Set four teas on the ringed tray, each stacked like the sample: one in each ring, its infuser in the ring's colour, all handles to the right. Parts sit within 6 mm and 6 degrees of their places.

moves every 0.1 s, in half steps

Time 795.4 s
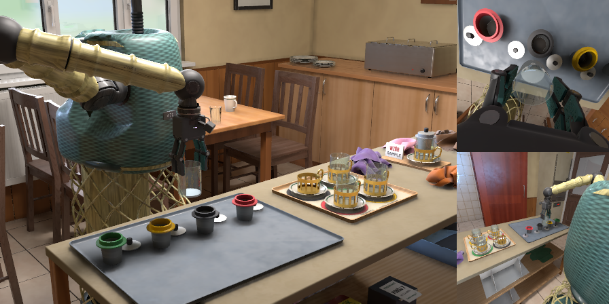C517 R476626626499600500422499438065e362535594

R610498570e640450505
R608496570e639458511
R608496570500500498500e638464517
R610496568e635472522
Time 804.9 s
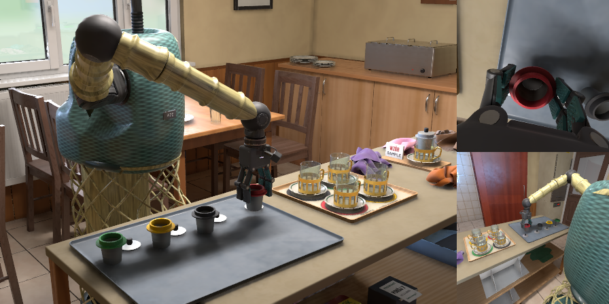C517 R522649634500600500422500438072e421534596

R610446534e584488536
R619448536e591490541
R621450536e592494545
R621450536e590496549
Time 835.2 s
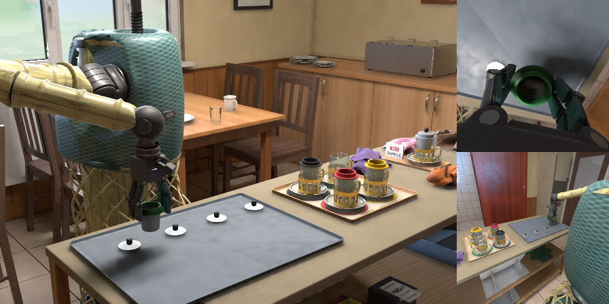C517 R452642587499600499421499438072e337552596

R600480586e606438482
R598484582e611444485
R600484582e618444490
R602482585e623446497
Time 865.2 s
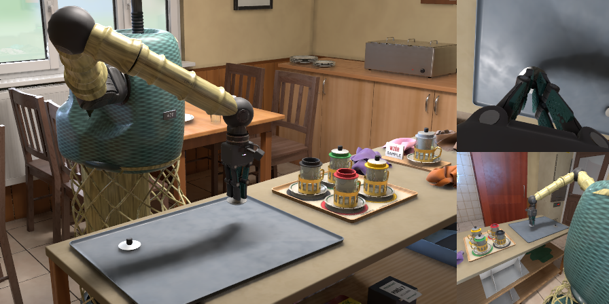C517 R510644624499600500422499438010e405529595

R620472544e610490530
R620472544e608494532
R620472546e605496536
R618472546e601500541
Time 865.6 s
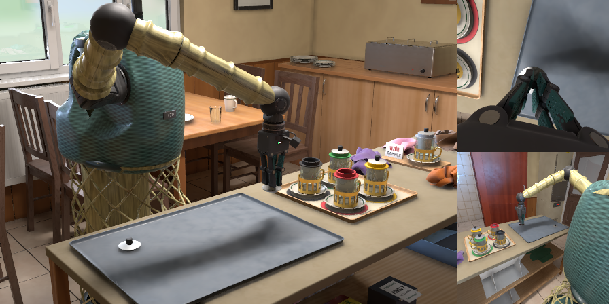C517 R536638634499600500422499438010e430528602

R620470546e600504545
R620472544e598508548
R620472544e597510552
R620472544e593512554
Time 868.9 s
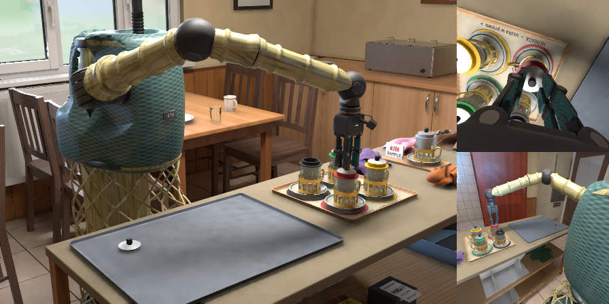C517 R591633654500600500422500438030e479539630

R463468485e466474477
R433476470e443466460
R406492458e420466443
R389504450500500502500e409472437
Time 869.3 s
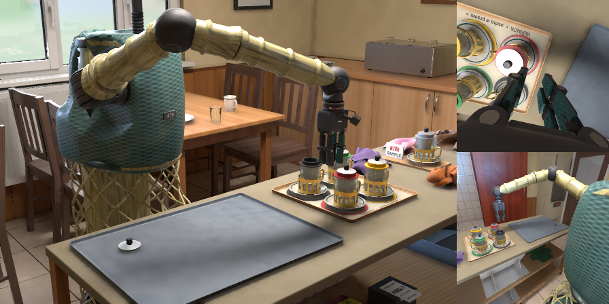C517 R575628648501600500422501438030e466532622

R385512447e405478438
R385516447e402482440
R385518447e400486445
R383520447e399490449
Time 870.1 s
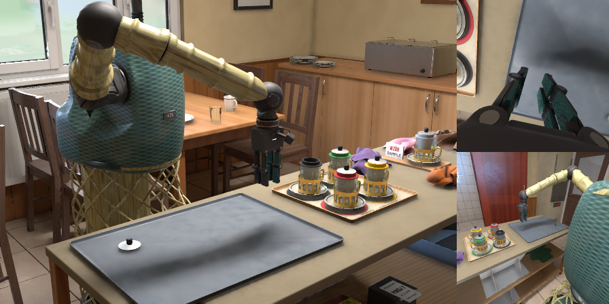C517 R525636625501600500422500438030e422527600

R383520447e388510467
R385518447e384512471
R385520447e383518476
R385520447e382522482
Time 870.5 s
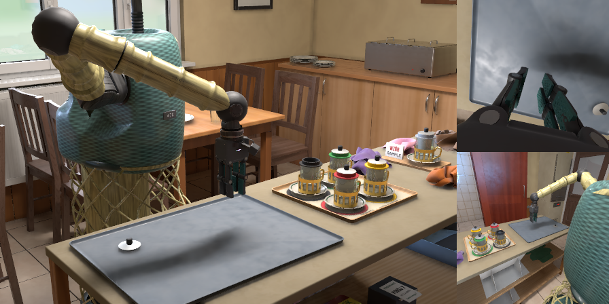C517 R500640614501600500422501438030e396530594

R383520447e377528487
R385518447e373532491
R385520447e374536497
R385520447e369546502
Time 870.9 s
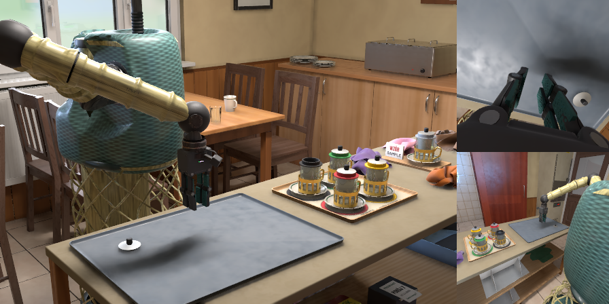C517 R475644603501600500422501438030e369537592

R385520447e368554508
R385520447e367562516
R387522449e370574522
R391524452
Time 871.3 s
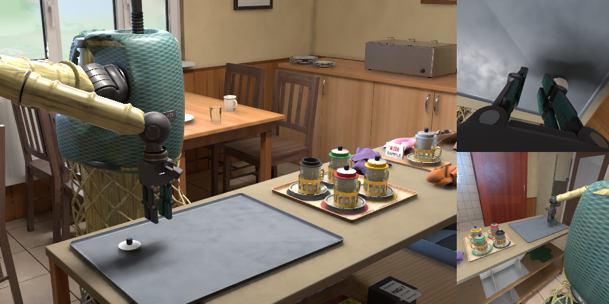C517 R450649592501600500422501438030e339551596

R400526455
R422526466
R446522476
R470516486
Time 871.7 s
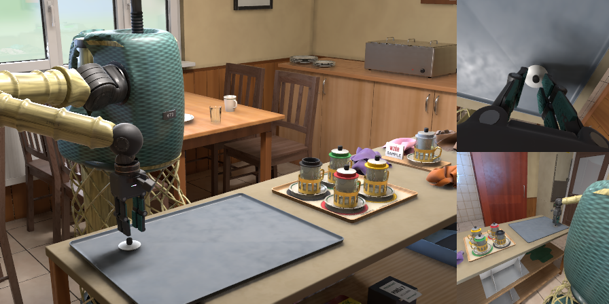C517 R435654585501600500422501438030e320568602

R489510494
R498506498
hold
hold
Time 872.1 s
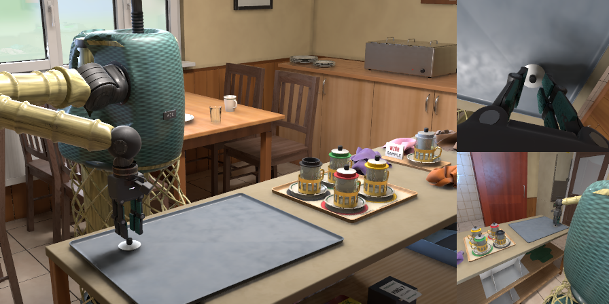C517 R434655585500600500422500438030e319569602

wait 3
R500498502
hold
R502498502
hold
hold
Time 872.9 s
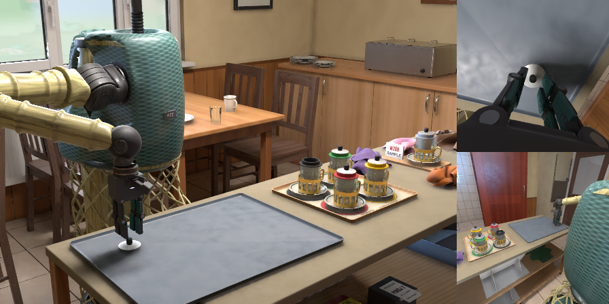C517 R435655585500600499422500438030e319569602

hold
R500512502
R502524502
R502524500
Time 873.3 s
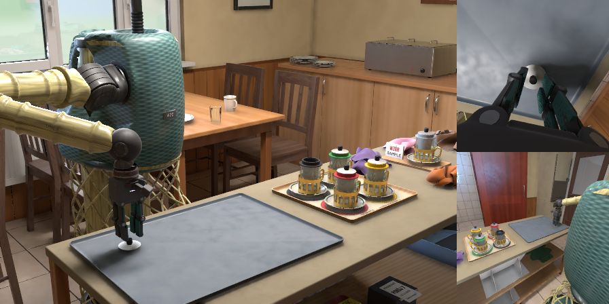C517 R435658585500600500422500438030e320568602

R500518500
R500514502
R500510502
R502506500
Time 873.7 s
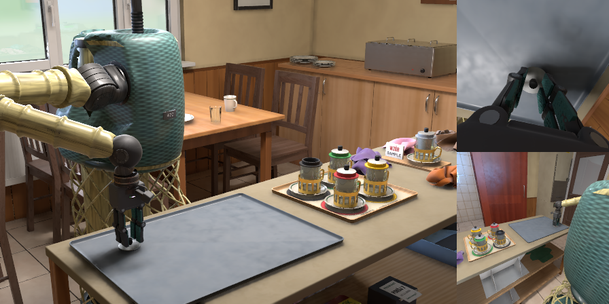C517 R435661585500600500422500438030e321568601

hold
R500500502
R500500502502500500470
hold
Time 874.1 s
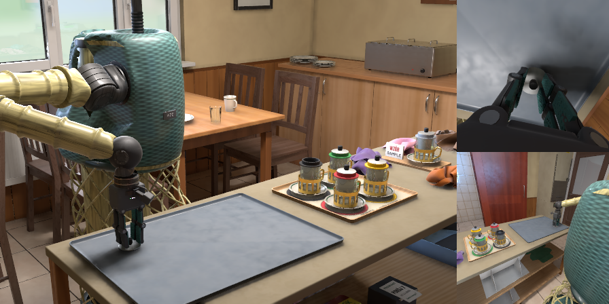C517 R435662585500600500422500438030e321568601

R500498500500500500500
hold
hold
hold
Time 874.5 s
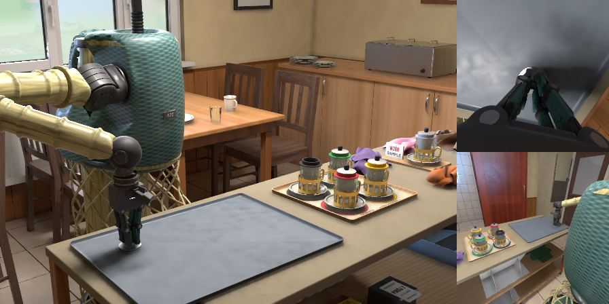C517 R435662585500600500422500438010e321568601

R505490503
R509476507
R525460520e517482493
R546450535e538458486
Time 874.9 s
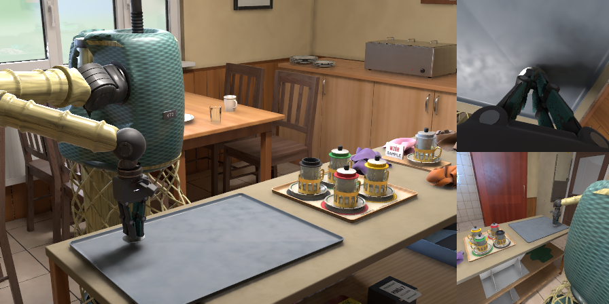C517 R438656587500600500422500438010e323566601

R571452554
R592456569
R601464578e615414474
R603470579e622424479
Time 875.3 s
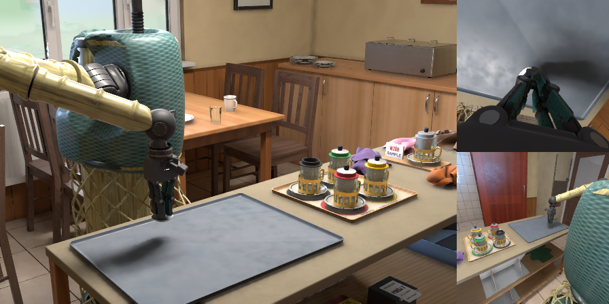C517 R458647602499600500422499438010e343548595

R603476579e627432484
R603480577e628440492
R603480579e629448498
R604478581e628456505
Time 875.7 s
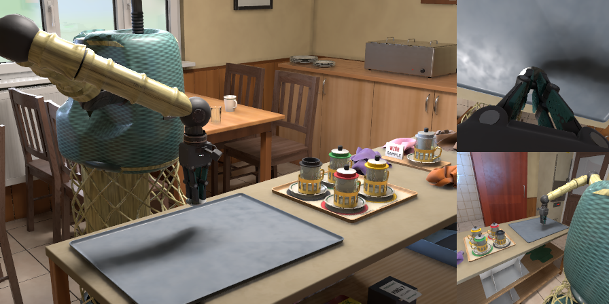C517 R480643619499600500422499438010e372534593

R605478579e629460510
R605480579e626466517
R603480579e623470524
R603478579500500498500e622474528
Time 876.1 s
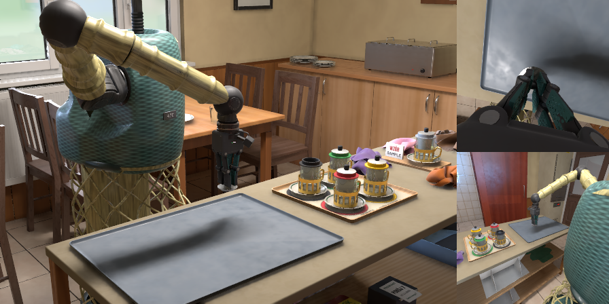C517 R500639634499600500422499438010e400525597

R603478579e618478532
R605480579e615482539
R605480577e612488543
R605478579e608492546
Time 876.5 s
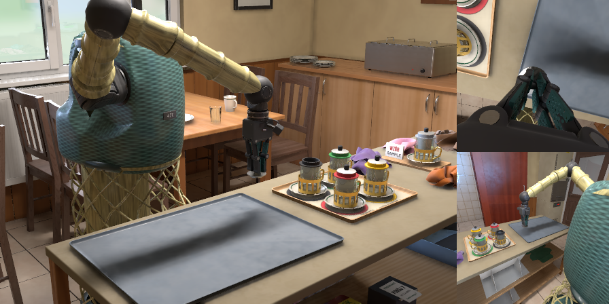C517 R525634653499600500422499438010e426521605

R605478579e605494549
R605480579e603498553
R607480577e600502557
R605480577e594506560
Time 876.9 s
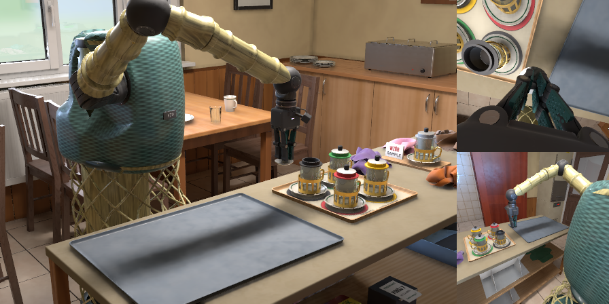C517 R547630669499600500422499438010e449521616

R601482576e590510561
R594488569e582512558
R575494553e564514547
R554502536e546514533
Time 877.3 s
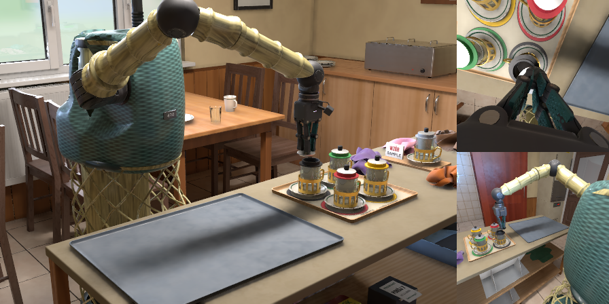C517 R565628683499600500422499438010e467523629

R531504519e525510518
R513506508
R504504501
hold
R500500500
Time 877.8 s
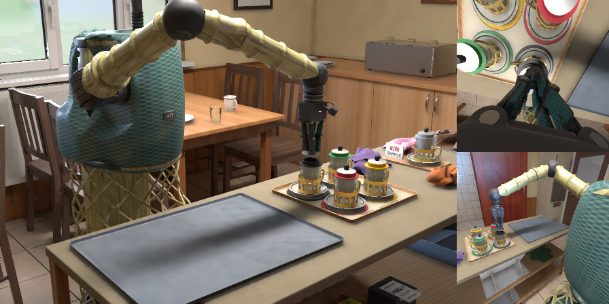C517 R568629685500600500422500438010e471525631

hold
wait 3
R498500498
hold
R500500500
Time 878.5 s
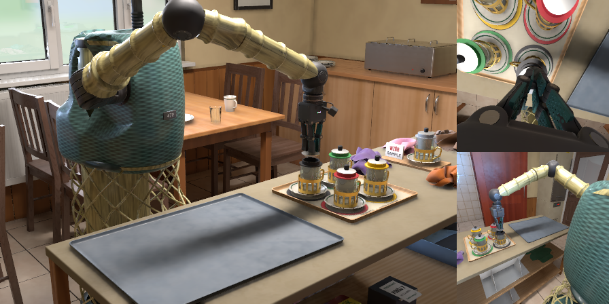C517 R568629685500600500422500438010e471525631

hold
hold
R500514500
R502528500
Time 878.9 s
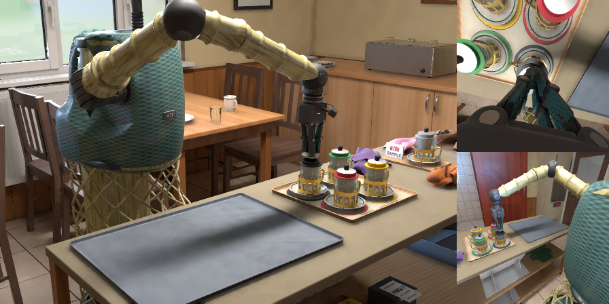C517 R568631685500600500422500438010e471525631

R502528502
R500518502
R498510500
R500506500500500498520
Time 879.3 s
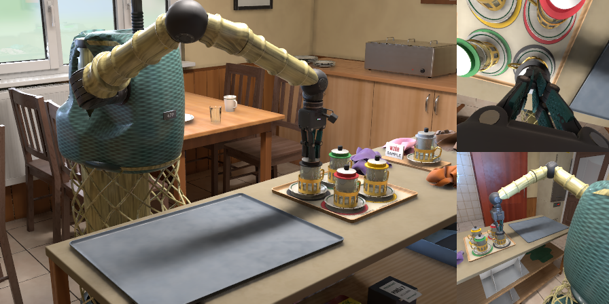C517 R568635685500600500422500438010e473527632

Re501506496
hold
hold
hold
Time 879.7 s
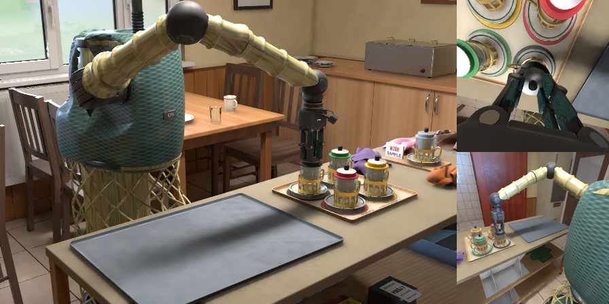C517 R569635685500600500422500438030e473528631

hold
hold
R500488500
R498474498
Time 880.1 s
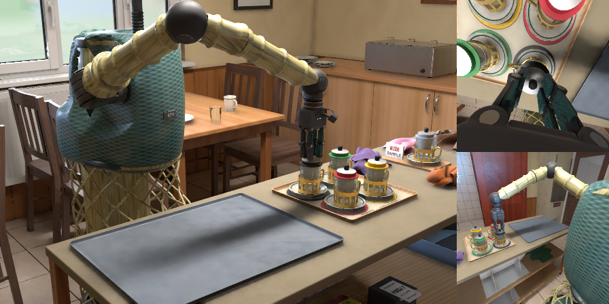C517 R569634685500600500422500438030e473527631

R495458495
R488448488500500500540e474478492
R464446465500500502540e451474471
R440448440500500502540e426472453
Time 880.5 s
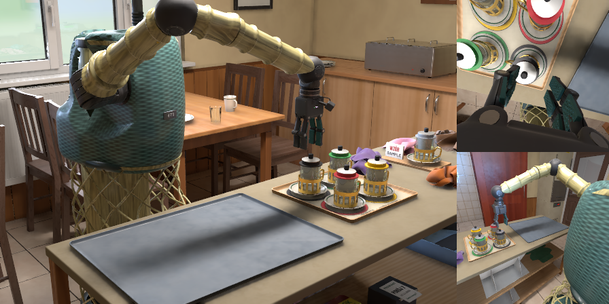C517 R563623679500600500422500438072e466522629

R421452421500500500521e406470444
R413454410e394474440
R409456407e388478440
R409458407e386484445
